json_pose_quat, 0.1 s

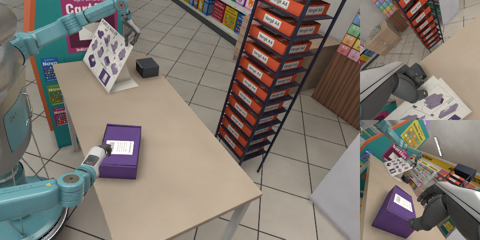R 512 -246 170, 18 50 -85, 28 80 53, 50, tips 15 14 125, 21 79 125, 4 79 126. L 564 511 256, -30 -17 -94, -82 -45 34, 4, tips 15 -36 124, 21 -54 126, 4 -55 126. Base. Camera 632 -857 897, 16 75 -64, 99 -10 13
{"right": {"position": [0.512, -0.246, 0.170], "rotation": [0.048, 0.164, 0.947, 0.273], "gripper": 0.050, "thumb": [0.015, 0.014, 0.125], "index": [0.021, 0.079, 0.125], "middle": [0.004, 0.079, 0.126]}, "left": {"position": [0.564, 0.511, 0.256], "rotation": [0.150, 0.848, -0.501, -0.087], "gripper": 0.004, "thumb": [0.015, -0.036, 0.124], "index": [0.021, -0.054, 0.126], "middle": [0.004, -0.055, 0.126]}, "base": [0.000, 0.000, 0.000]}

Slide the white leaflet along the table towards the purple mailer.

{"right": {"thumb": [0.015, 0.015, 0.124]}, "left": {"position": [0.565, 0.511, 0.256], "gripper": 0.000, "thumb": [0.015, -0.039, 0.124], "index": [0.021, -0.051, 0.126], "middle": [0.004, -0.051, 0.126]}}
